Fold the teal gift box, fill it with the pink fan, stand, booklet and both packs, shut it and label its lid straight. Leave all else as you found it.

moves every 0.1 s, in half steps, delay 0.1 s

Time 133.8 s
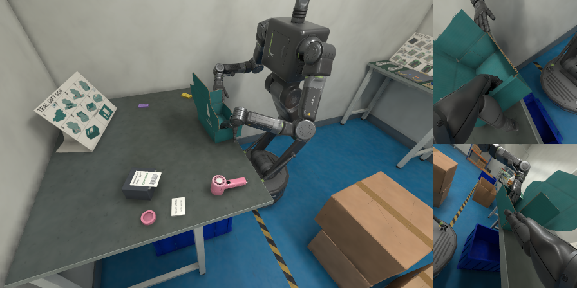C543 R508679562501596472505472404029t557603574i527643597m504652604r482645597l449621583e572641627 L523686472501600494538494408086t515503625i521403625m503401625r488403621l473404607e603643436

R447438490498492499500 Lm502495501
R449436482498492499500
R460448485 Lm502495501
R480472490498498499500 Lm502496501
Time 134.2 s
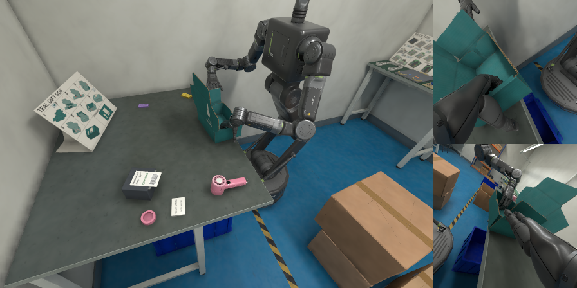C543 R498666560503595470510470405029t557603574i527643597m505653603r482645597l449621583e559640626 L523686472501600494538494408086t515503625i521403625m504402625r488403621l473404607e603643436

R495492497
hold
hold
Lm502497501
Rt506494504i499495506m500498502
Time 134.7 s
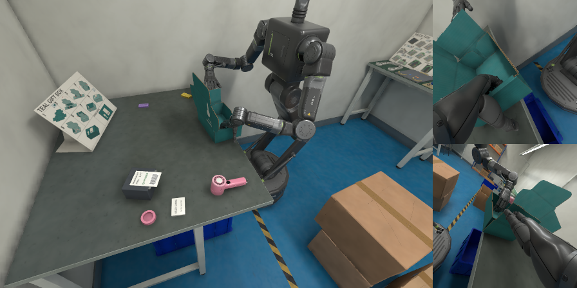C543 R496664560503595469510469405029t557603574i527643597m505653603r482645597l449621583e558640626 L523686472501600494538495408086t515503625i521403625m504402625r488403621l473404607e603643436

Rt521469519i497484515m500489509r501494506l501499502
Rt515439537i496476521m500473518r503484515l507497506 Lm502497501
Rt484415545i496468522m500463519r504478518l515488515 Lm502498501
Rt444413532i497478513m500468512r504476516l518485517
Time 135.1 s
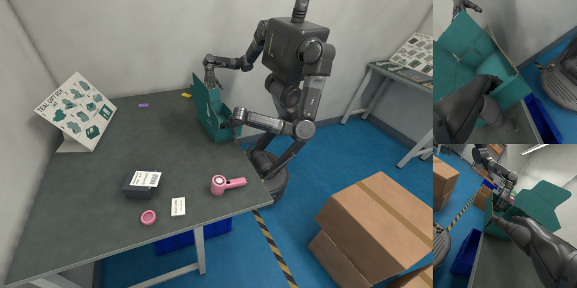C543 R496664560503595469510469405059t574549610i523620617m504627620r485631610l456618590e558640626 L523686472501600494538494408086t515503625i521403625m504402625r488403621l473404607e603643436

Rt444440514i498486507m499481505r502485508l514487513
Rt467471501m499489502r501484506l509493505
Rt491488497m500493501
Rt494495498
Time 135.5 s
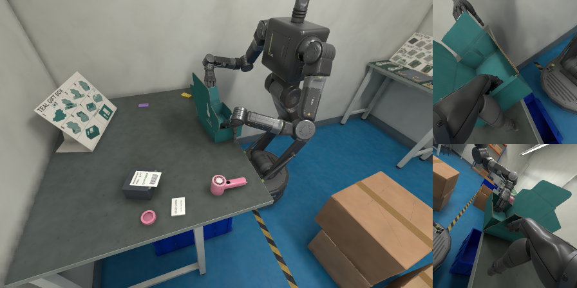C543 R496664560503595469510469405096t520491624i521606624m504605626r487609621l471602603e558640626 L523686472501600494538494408086t515503625i521403625m504402625r488403621l473404607e603643436

Rl501502499 Lm502498502
Lm502499502
Rm500501500
hold
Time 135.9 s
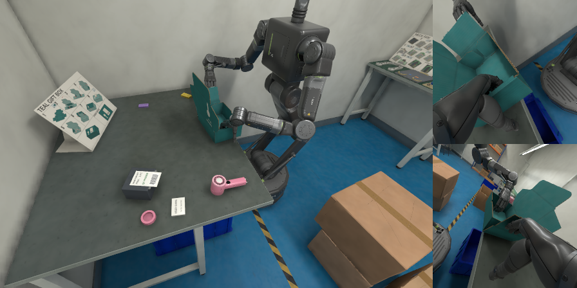C543 R496664560503595469510469405096t515488623i521606624m504604626r487607621l472604602e558640626 L523686472501600494538495408086t515503625i521403625m504403625r488403621l473404607e603643436

Rm500502500
hold
Rm500502499
Rm500502499
Rm500502499
Rm500502500
Rm500502500
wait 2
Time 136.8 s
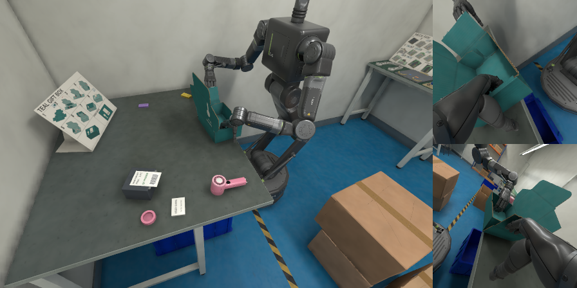C543 R496664560503595469510469405096t515488623i521606624m504606625r487607621l472604602e558640626 L523686473501600494538495408085t515503625i521403625m504403625r488403621l473404607e603643436

Lm502499502
Lm502499502
Lm502499501
hold
Lm502499501
hold
hold
hold
hold
hold
hold
Rm501500500
Rm501500500 Lm502500502
Rm500500501
Rm499500500
Lm502500501
hold
hold
hold
hold
Rm501501499
hold
Rm501501500
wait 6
Lm502500502
hold
hold
Rm499500500
hold
hold
hold
hold
hold
Rm501500500
hold
hold
hold
R492488472496490500500t500509502i500493502m500497500r500496500l500498501
R482478445492482498500t500515502i500487502m500491500r500490500l500494503e450508461
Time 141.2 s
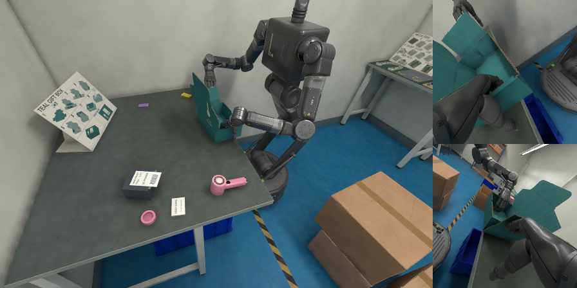C543 R496664560503595469511469405096t515488623i521606624m504606625r487607621l472604602e556640625 L523686473501600494538495408085t515503625i521403625m504403625r488403621l473404607e603643436

R477472431490478497500t500517501i500485501m500489500r500487500l500492504e436508449
R479474432490478497500t500512500i500490500m500489500r500487500 Lm502500501
R480474435490478497500t500510500i500491499m500488500r500487500l501495502
R483476439488478497500t500512500i500490500m500488500r500487500l501493503
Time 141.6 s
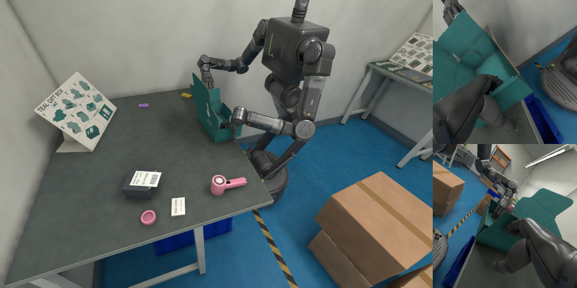C543 R493659546510593464524462411070t515506624i521590626m504592626r487592621l472596606e544641615 L522686473501600494538495408085t515503625i521403625m504403625r488403621l473404607e603643436

R497484445488482497500t500507500i500489500m500488500r500487500l501489503
R514494451488484497500t500505500i500495500m500495500r500495500l500490502
R525502457488488497500t500503500i500496500m500495500r500496500
R527508462489490495500t500504500m500499500l500494500
